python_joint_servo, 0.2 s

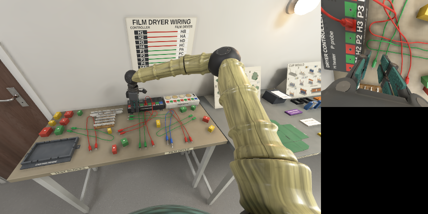R joints 111 25 59 87 112 69 157, 832 -52 75, 1 4 -100, -97 23 0, 29. Torso joints 599. Base. Head -17 38. Camera 133 -25 611, 75 -23 -61, -29 -96 0
arm.servo_j([1.935, 0.429, 1.038, 1.521, 1.952, 1.197, 2.742])
arm.gripper.move(0.029)
torso.move(0.599)
base.move(0.000, 0.000, 0.000)
head.move(-0.294, 0.662)

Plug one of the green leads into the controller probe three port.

arm.servo_j([1.932, 0.429, 1.037, 1.521, 1.949, 1.191, 2.742])
